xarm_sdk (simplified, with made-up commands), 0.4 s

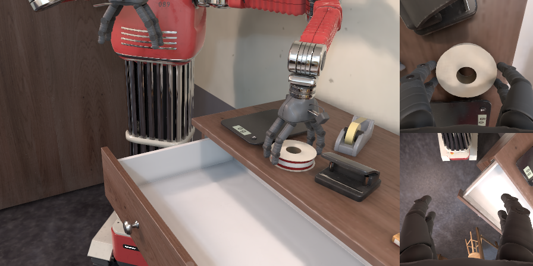R 462 93 1074, 0 0 -100, 0 100 0, 126, tips 18 -74 147, 18 74 147, -18 74 147, -18 -74 147. L 509 538 845, 0 0 -100, 64 -77 0, 113, tips 18 65 147, 18 -64 147, -18 -64 147, -18 64 147. Camera 1412 528 1314, -87 -22 -44, -26 97 3
right.set_servo_cartesian([462.4, 93.2, 1073.8, -180.0, -0.1, -179.9])
right.set_gripper_position(850)
right.move_thumb(18.4, -73.8, 146.7)
right.move_index(18.4, 73.6, 146.7)
right.move_middle(-18.4, 73.6, 146.7)
right.move_ring(-18.4, -73.6, 146.7)
left.set_servo_cartesian([508.9, 537.7, 845.1, -179.9, 0.1, 39.7])
left.set_gripper_position(764)
left.move_thumb(18.4, 65.2, 146.8)
left.move_index(18.4, -64.2, 147.0)
left.move_middle(-18.4, -64.2, 147.0)
left.move_ring(-18.4, 63.9, 146.9)

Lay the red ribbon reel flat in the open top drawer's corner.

right.set_servo_cartesian([462.6, 93.2, 1073.8, -180.0, -0.1, -179.9])
left.set_servo_cartesian([509.7, 537.9, 845.5, -179.9, 0.0, 39.7])
left.set_gripper_position(692)
left.move_thumb(18.4, 60.2, 146.9)
left.move_index(18.4, -57.6, 147.0)
left.move_middle(-18.4, -57.6, 147.0)
left.move_ring(-18.4, 57.4, 147.0)
